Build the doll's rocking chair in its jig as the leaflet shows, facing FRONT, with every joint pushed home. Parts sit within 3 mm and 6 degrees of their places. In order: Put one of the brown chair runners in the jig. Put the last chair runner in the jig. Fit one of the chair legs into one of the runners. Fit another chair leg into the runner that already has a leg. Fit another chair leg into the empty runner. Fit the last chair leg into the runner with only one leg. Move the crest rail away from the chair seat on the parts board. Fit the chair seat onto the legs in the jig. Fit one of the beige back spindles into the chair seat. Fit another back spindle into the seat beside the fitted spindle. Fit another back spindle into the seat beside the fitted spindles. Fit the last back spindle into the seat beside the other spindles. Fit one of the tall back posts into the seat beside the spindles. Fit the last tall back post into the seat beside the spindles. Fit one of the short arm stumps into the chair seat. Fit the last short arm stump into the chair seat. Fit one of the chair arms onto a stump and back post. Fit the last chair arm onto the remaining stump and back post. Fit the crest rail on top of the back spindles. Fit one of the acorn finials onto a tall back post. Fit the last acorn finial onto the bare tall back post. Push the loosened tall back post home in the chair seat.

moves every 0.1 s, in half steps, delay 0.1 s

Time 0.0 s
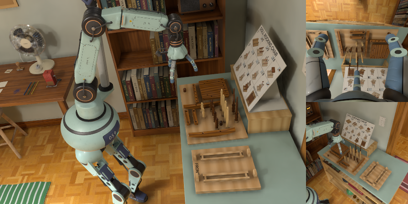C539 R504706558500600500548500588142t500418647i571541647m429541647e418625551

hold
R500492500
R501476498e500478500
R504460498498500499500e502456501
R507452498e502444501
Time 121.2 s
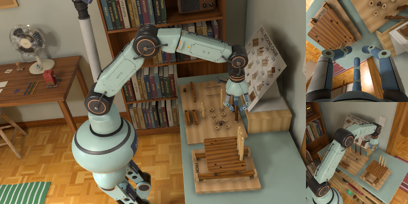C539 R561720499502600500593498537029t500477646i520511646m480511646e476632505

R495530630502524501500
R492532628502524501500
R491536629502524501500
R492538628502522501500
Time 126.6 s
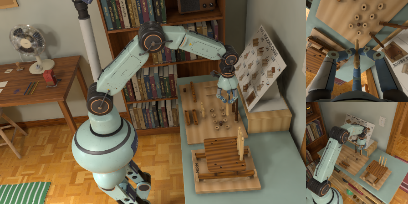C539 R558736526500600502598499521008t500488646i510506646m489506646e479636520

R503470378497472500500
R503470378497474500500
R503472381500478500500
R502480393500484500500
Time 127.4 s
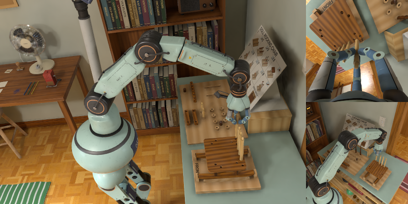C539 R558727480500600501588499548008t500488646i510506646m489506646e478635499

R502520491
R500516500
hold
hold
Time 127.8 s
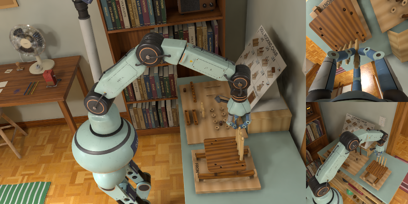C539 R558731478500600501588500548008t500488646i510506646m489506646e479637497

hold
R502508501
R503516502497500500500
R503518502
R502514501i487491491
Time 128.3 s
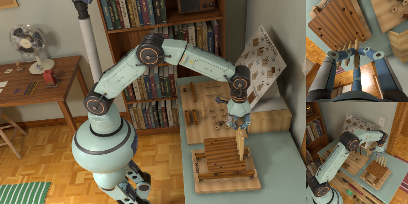C539 R558732478500600500588500548008t500488646i510506646m489506646e479638498

R501512498
R501514498
R500514500
R500510500
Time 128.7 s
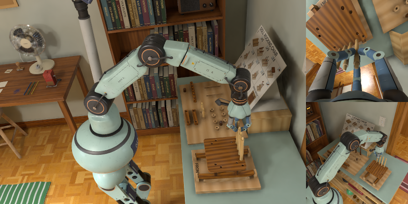C539 R559736478500600500588500548008t500487646i510505646m489506646e480639497

R500506500
hold
hold
Rt500510495i488492493m513492492
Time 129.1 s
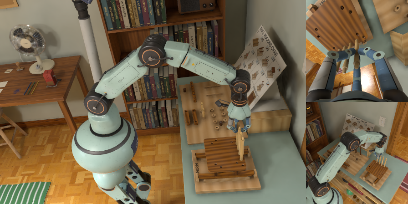C539 R559737478500600500588500548009t500487646i510506646m489506646e481639497

Rt500505498i494496497m506496497
Rt500499500i501500500m499500500
Rt500497500i502501500m498501500
Rt500495500i504502500m496502500
Rt500492500i508505500m492505500
Rt500493500
hold
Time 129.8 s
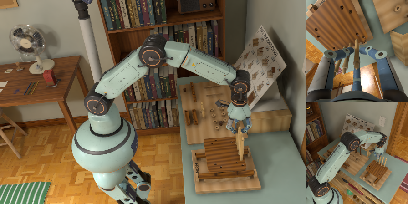C539 R559737478500600500588500548021t500481646i516508646m484509646e481639497

Rm498501500
hold
R500498500t500500501
R500488500
R500472500
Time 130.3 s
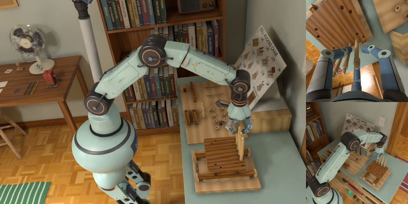C539 R559737478500600500588500548029t500477646i519511646m480511646e481639497

R499452502
R499438504500498500500
R501440521500496500500
R504452544500494500500
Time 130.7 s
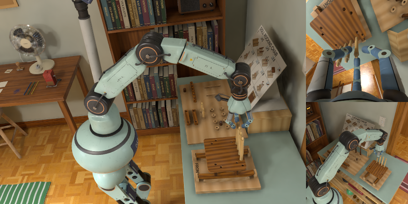C539 R559727479500600500588500548029t500478647i520511646m480511646e478636498

R507472576500488500500
R513488604502482501500
R518502617502478501500
R524516622502476501500
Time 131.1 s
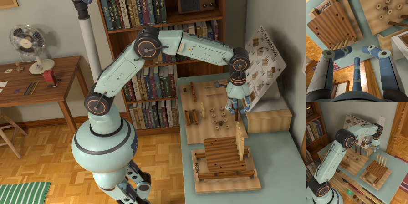C539 R561720494500600500583500556029t500478647i520511646m480511646e477634505

R531526623500476500500
R535534618500476500500
R534538613503478500500
R531542607503480500500
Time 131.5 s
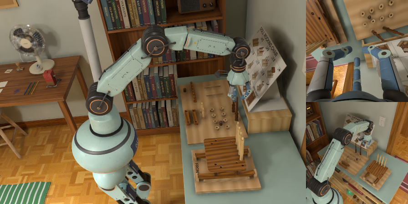C539 R567725521499600499572501570029t500478647i520511646m480511646e483640517

R523546588501486498500
R513548565501492498500
R505542539
R502536514
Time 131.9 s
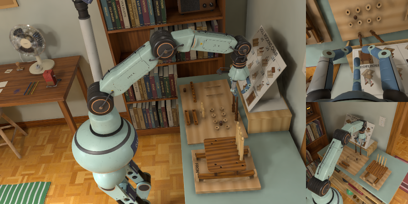C539 R572735541499600500563500577029t500478647i520511646m480511646e489650526

R500522500
hold
R500500500
hold
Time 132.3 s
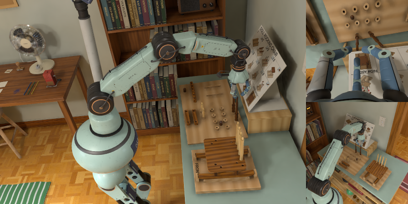C539 R572740543500600500563500578029t500478647i520511646m480511646e490652527

hold
R500508500
R500518500
R500532500
R500546500
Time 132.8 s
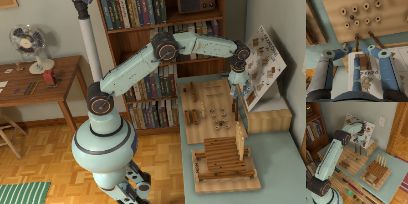C539 R572742543500600501563500578029t500478647i520511646m480511646e491653527

R500552500
R500550500
R500538500
R498526499
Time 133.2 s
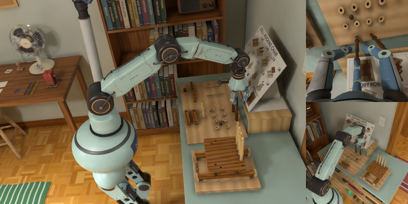C539 R572753543499600501563500578029t500478647i520511646m480511646e493657528

R500514500
hold
hold
Rt500503500i498499501m501499501
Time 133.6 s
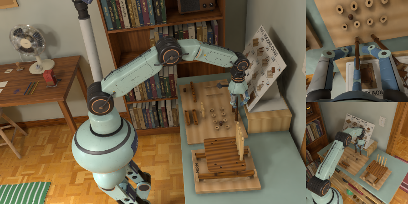C539 R572757543500600501563500578029t500478647i520511646m480511646e494659528

Rt500505500i496498500m504498500
Rt500505500i496498500
Rt500505500i495497500m505497500
Rt500505500i496498500m504498500
Rt500505500i496498500m504498500
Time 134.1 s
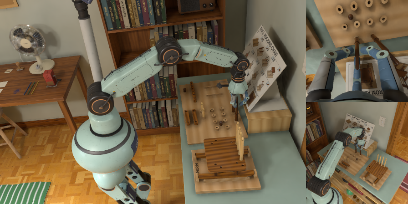C539 R572757543500600501563500578020t500483647i516509647m484509646e494659528

Rt500505500i495497500m505497500
Rt500505500i495497500
Rt500505500i495497500m504497500
Rt500502498i497498498m503498498
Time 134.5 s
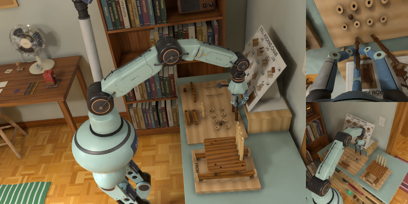C539 R572757543500600501563500578009t500488647i511507647m488507647e494659528

Rt500507496i491495494m509495494
Rt500511493i485492490m515491490
Rt500513493i483491489m516491490
R500488500i484491490
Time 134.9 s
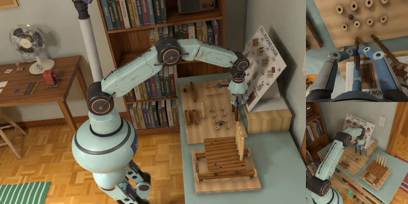C539 R572757543500600501563500578007t500490646i510506646m489506646e494659528

R500470497
R501454496
R501446493500498500500
R502444471500494500500
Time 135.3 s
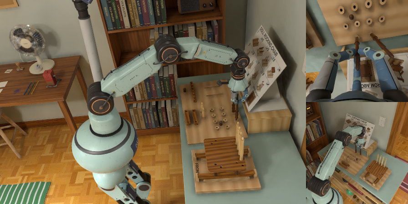C539 R572751542500600501563500578006t500490646i510506646m490506646e492656527

R506442444500492500500
R506446414500486500500
R505450392500478500500
R502458383500472500500
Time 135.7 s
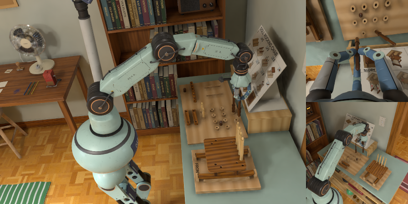C539 R573738530500600501557499582006t500490646i510506646m490506646e490650521

R500464376500468500500
R498468375500466500500
R497472376499466502500
R496474378497466500500
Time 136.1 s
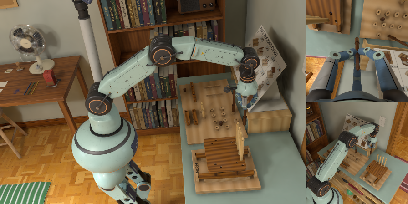C539 R573730503500600501537499593006t500490646i510506646m490506646e488647508

R494476374498466499500
R491474374500470500500
R489476373500474500500
R486478381500482500500
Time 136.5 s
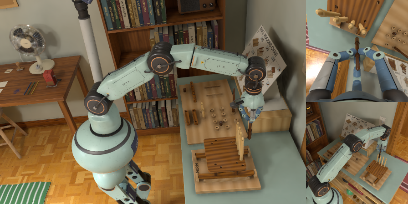C539 R571724476500600501513499599006t500490646i510506646m490506646e487649495

R482482393497488500500
R474488419497494500500
R466494446
R460502467
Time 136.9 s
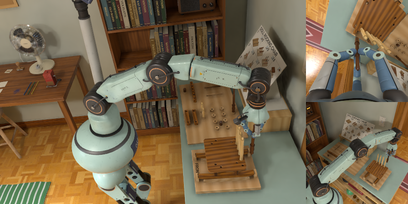C539 R567720452499600501502499600006t500490646i510506646m490506646e486652484

R455512483500500500500
R466520494
R484526498
R498520499
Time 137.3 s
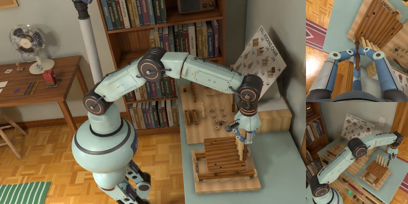C539 R558722448500600501502499600006t500490646i510506646m490506646e480644483

R501510498
hold
hold
R497508500
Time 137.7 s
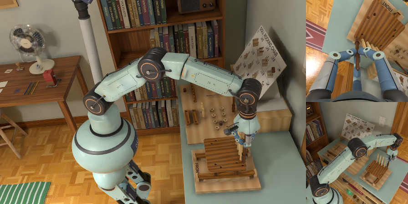C539 R558725447500600501502499600006t500490646i510506646m490506646e480645483

R497516500
R497516500
R499514502
R500512500
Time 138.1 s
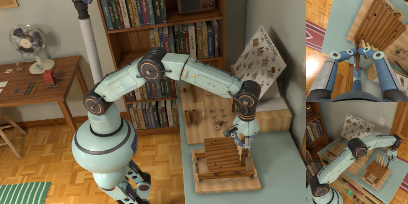C539 R557728447500600501502499600006t500490646i510506646m490506646e480645483

R500514500
R500514500
R500512500
hold
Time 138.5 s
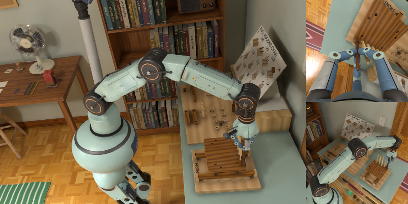C539 R557731447500600501502499600006t500490646i510506646m490506646e481645483

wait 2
Rt500506497i491496496m508495496
Rt500499500i499500500m501500500
Rt500498500i502501500m498501500
Rt500496500i504502500m496502500
Rt500489500i509505500m491505500
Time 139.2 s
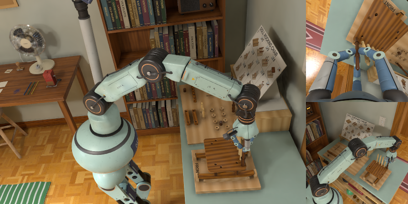C539 R557731447500600501502499600010t500488646i512506647m488507647e481646483

Rt500489500i509505500m491505500
Rt500492500i506504500m494503500
Rm498501500
hold
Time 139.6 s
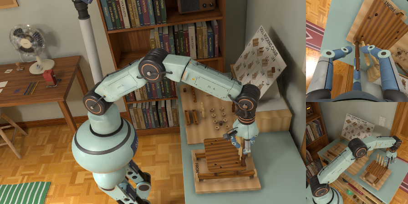C539 R557731447500600501502499600029t500477646i520511647m480511646e481646483

hold
R500492500
R500476500
R500452500
R500432500500504500500
R501426508500506500500
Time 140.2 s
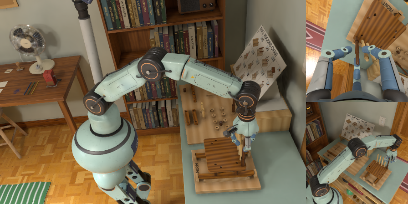C539 R558726447500600501502499600029t500477646i520512647m480511646e480644483

R502438524500506500500
R505456549500510500500
R510472579499516502500
R513488604499522502500
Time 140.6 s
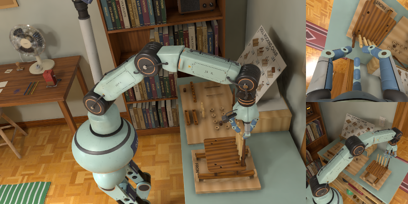C539 R558713453500600500508500600029t500477646i520512647m480511646e478640487

R513504617500526500500
R513514621502532501500
R513520621502536501500
R513522621500536500500
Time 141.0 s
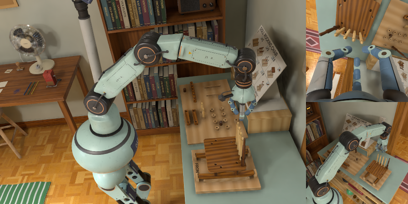C539 R561712478499600500528500596029t500477646i520512647m480511646e478635498

R512524618501538498500
R511526620503538500500
R511528620502538501500
R512530618500538500500
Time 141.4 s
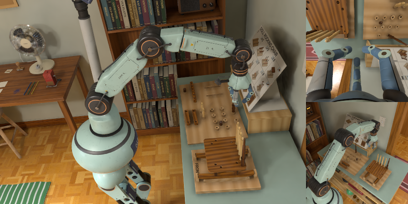C539 R564718504500600500554500584029t500477646i520512647m480511646e479635509

R512530618501536498500
R511532620501534498500
R513534621500530500500
R515536618502526501500
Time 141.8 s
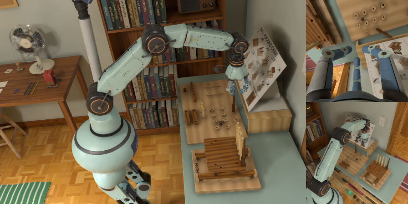C539 R567724531500600500575500566029t500477646i520512647m480511646e483640521

R516538611503520500500
R516542593501514498500
R516542568501508498500
R511540541501504498500
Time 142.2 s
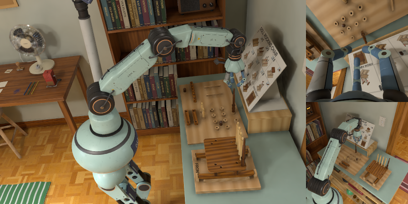C539 R570733555500600500585500553029t500477646i520512647m480511646e488650533

R505534516
R502524504
R500512500
hold
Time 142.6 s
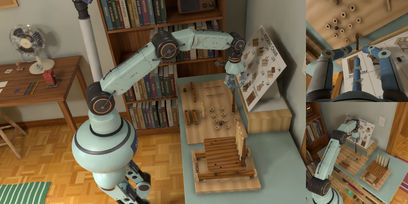C539 R572740560500600500586500552029t500477646i520512647m480511646e490656536

hold
R500510500
R501522498
R501536498
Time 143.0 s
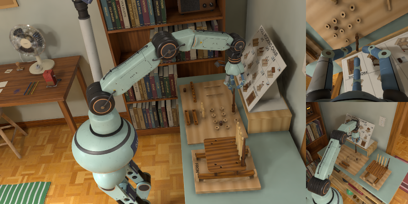C539 R572742560500600500586499552029t500477646i520512647m480511646e491656536

R500548500500502500500
R500550500
R500546500
R500534500
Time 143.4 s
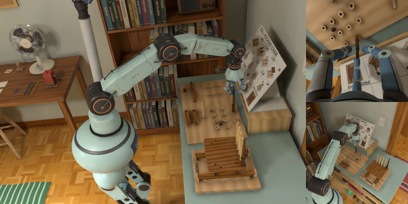C539 R572751560500600500586500551029t500477646i520512647m480511646e492660536

R500524500
R500512500
hold
hold
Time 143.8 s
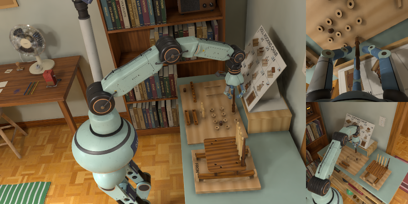C539 R572757560500600500586500551029t500477646i520512647m480511646e493662536

R500500500
Rt500504500i496497500m504498500
hold
Rt500504500i496497500m504498500
Rt500504500i495497500m504498500
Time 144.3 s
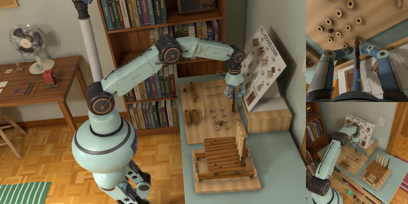C539 R572757560500600500586499551023t500480646i517509647m483510646e493662536

Rt500504500i495498500m504498500
Rt500504500i495498500m504498500
Rt500504500i495497500m504497500
Rt500504500i495497500m504497500
